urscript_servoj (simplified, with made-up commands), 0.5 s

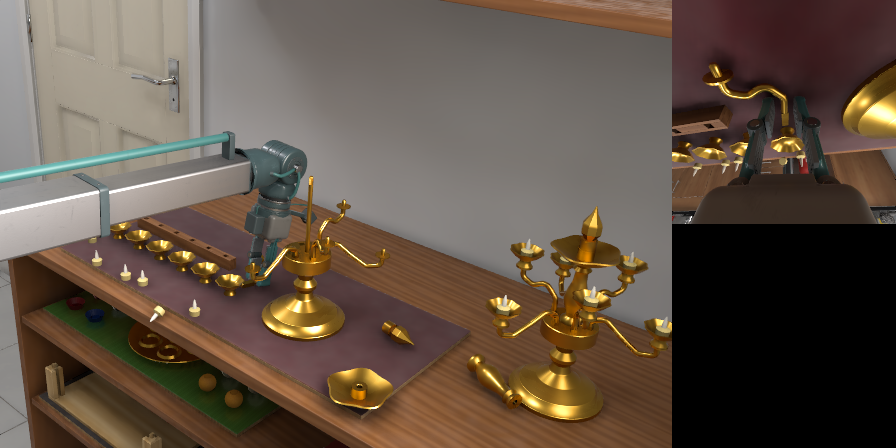R joints 4 88 261 261 1 -100 6, 983 -64 27, -20 3 -98, -17 -99 0, 24. Torso joints 615. Base. Camera 53 -962 721, 72 56 -41, 63 -77 7
servoj([0.0724, 1.5346, 0.261, 0.261, 0.0186, -1.7410, 0.1015])
rq_move(192)
set_torso([0.615])
set_base([0.000, 0.000, 0.0000])

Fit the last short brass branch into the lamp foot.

rq_move(255)
set_base([0.000, 0.000, -0.0001])
